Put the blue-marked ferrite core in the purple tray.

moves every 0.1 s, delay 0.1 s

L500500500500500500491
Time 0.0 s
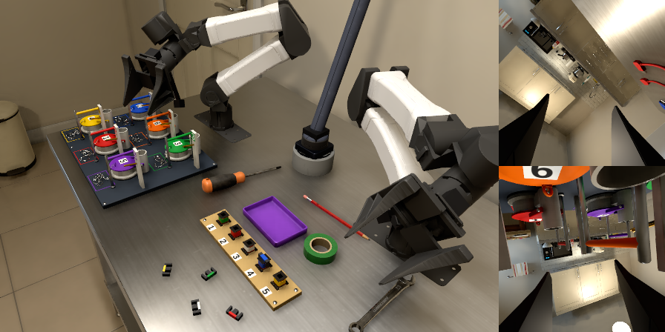C535 R427610474451532419587510451075 L533612345424529442561560449075

L495501506500503494500
L487502516499508485489
L481504525499512475500
L480509528498512468491
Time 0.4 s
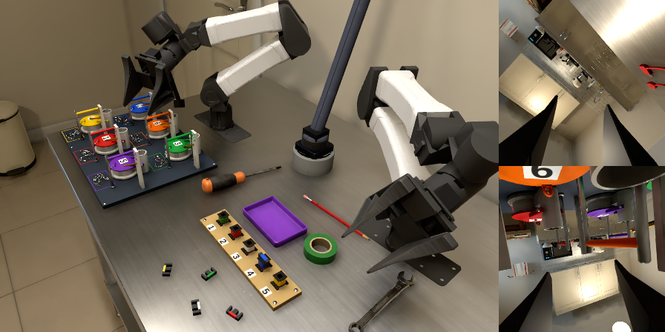C535 R427610474451532419587510451075 L529610348420531449559556442056

L483515527498510463500
L486520523497507461500
L488521519495505460500
L487522518494504461500
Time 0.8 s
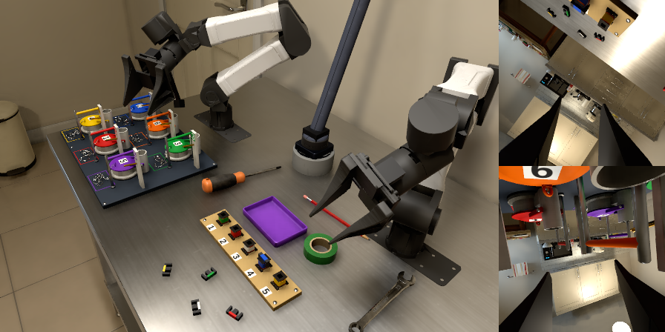C535 R427610474451532419587510451075 L519611361423554467557537426047

L486522516493505462500
L483523516492506463500
L483522514493505469500
L485521511494502479500
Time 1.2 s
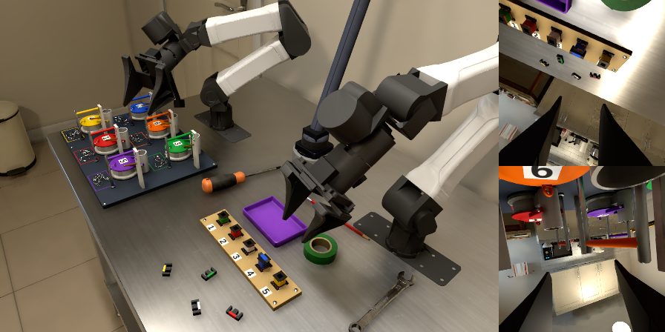C535 R427610474451532419587510451075 L512618369443578474555512417047

L491515506
hold
L498503498
hold
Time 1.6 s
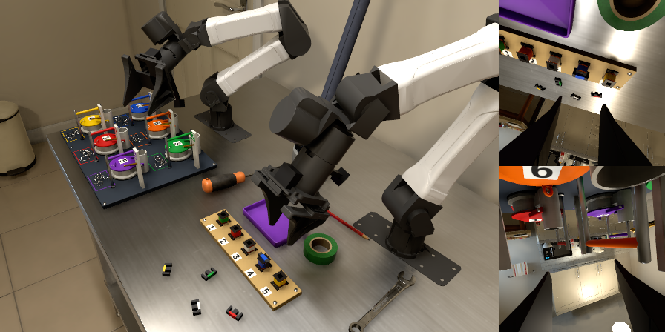C535 R427610474451532419587510451075 L509622372454585473553501415047

hold
L494506498497499499500
L486517498495501496500
L480526497493502494500
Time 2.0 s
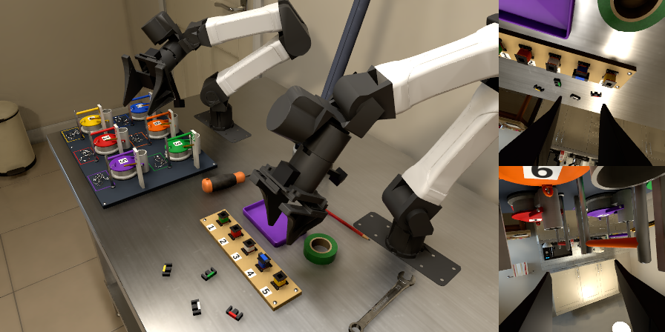C535 R427610474451532419587510451075 L509623372456585472554500416047

L478531495492502494500
L479528492
L482523491
L485516493496501503500
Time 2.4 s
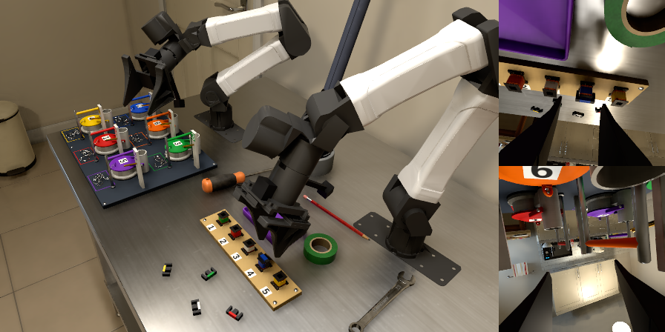C535 R427610474451532419587510451075 L505633372463587468552491415047

hold
hold
hold
L495499497
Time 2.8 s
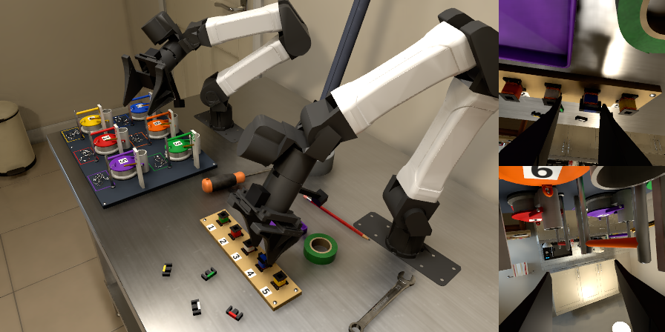C535 R427610474451532419587510451075 L503636371462586467552491415047

L496499492
L496499488
L496499488
hold
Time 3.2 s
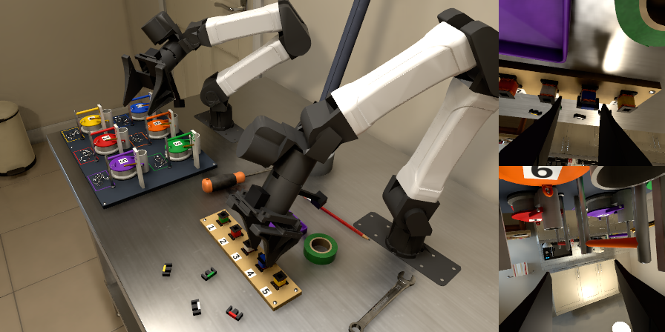C535 R427610474451532419587510451075 L502636369461586466553490416047

hold
hold
L499499501500502500490
hold
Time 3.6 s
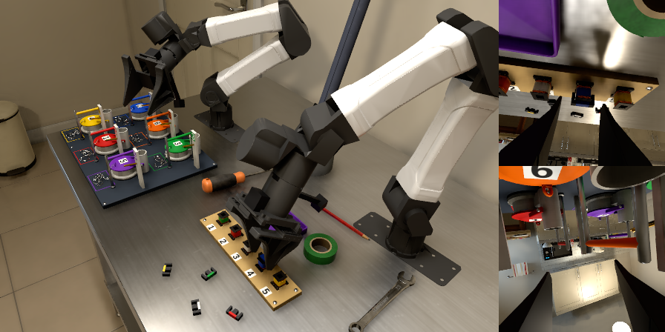C535 R427610474451532419587510451075 L502636367461586466552490415047

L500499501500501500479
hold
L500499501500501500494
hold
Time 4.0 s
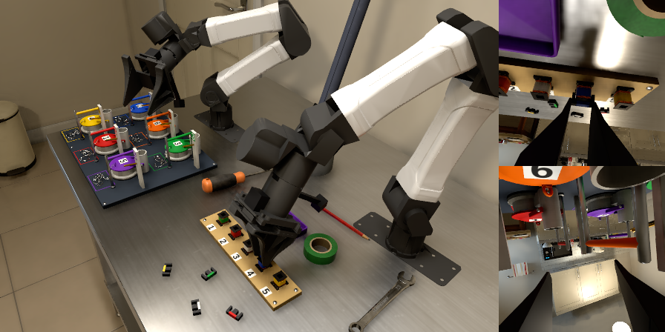C535 R427610474451532419587510451075 L502636368461585466552490415024

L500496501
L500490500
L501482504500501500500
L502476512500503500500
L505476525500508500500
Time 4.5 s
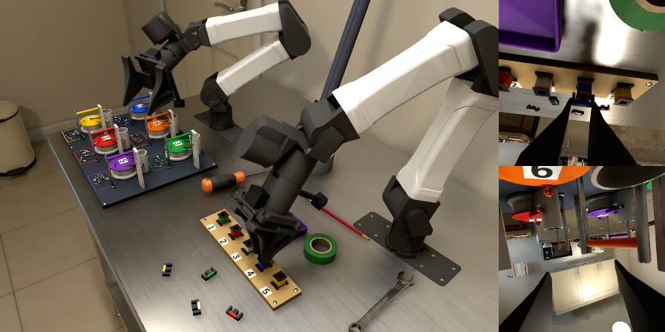C535 R427610474451532419587510451075 L502634368460585466552490415024

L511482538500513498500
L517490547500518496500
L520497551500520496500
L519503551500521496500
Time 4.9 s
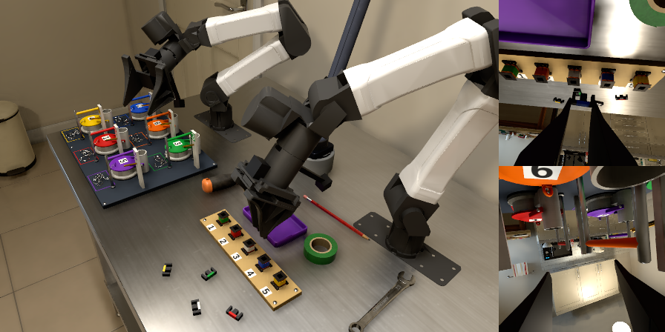C535 R427610474451532419587510451075 L502627378454584472540491409025

L519510548499520496500
L516515541499518497500
L511518531499514498500
L506515519499509500500
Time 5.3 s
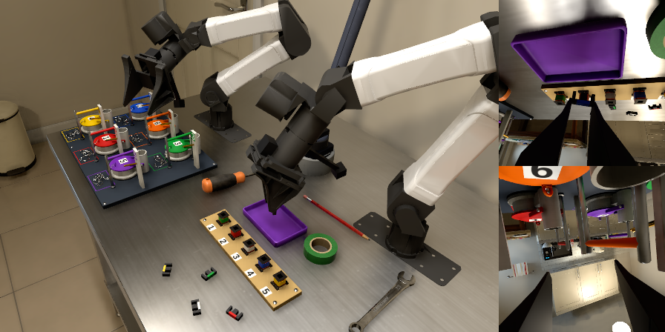C535 R427610474451532419587510451075 L507629393451586483517491402024

L499509510
hold
hold
hold
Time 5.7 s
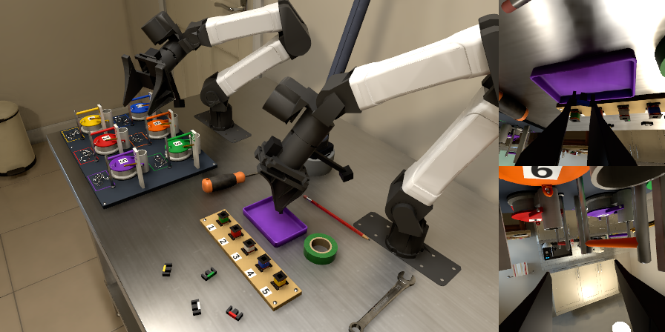C535 R427610474451532419587510451075 L509633398452587487508490401024

L496507499
L497513498
L497518498500499501500
L495516499
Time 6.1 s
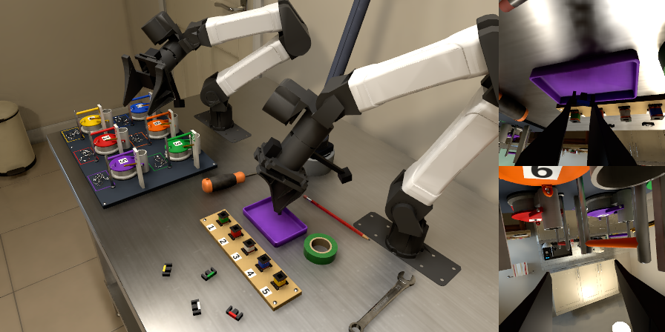C535 R427610474451532419587510451075 L509634398452587487508490401024

L493512500
L493508501
L493505501
hold
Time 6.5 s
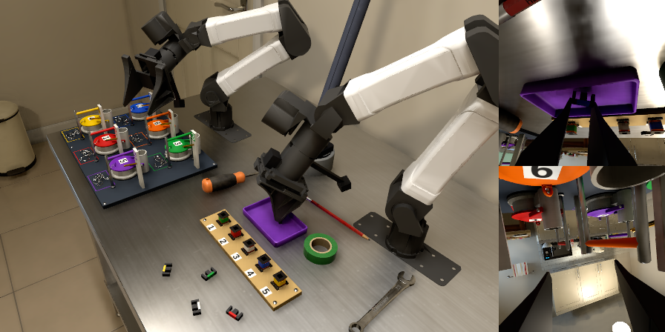C535 R427610474451532419587510451075 L509639398452587486509489401024

hold
hold
L498500500500501501516
hold
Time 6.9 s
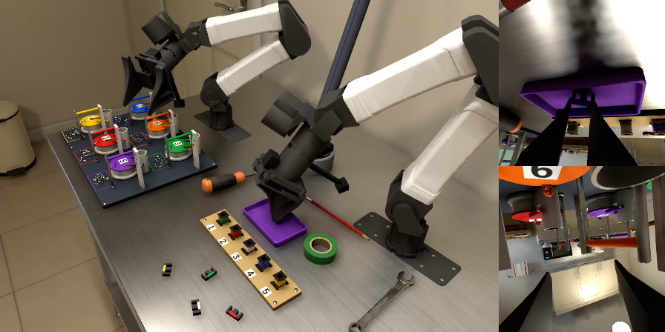C535 R427610474451532419587510451075 L508639398451586486510490401024

L499500500
hold
L499499500
L499492500
L500484500500500501535
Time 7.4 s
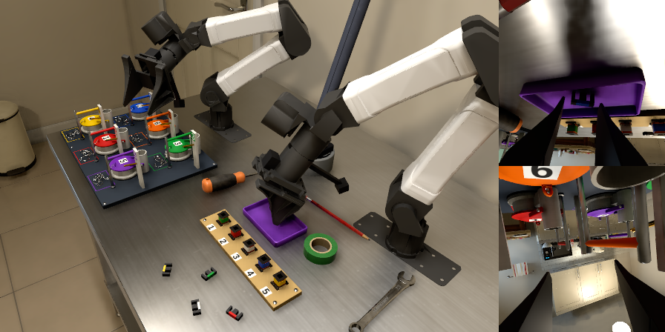C535 R427610474451532419587510451075 L508639398451586487510490401040

L504473501
L512466501
L522463500499500497500
L531462499
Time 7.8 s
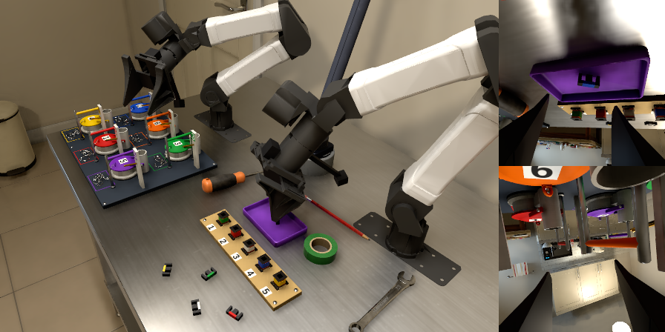C535 R427610474451532419587510451075 L507632399447584488509492401075

L535467497
L536473496
L530484495
L522493494
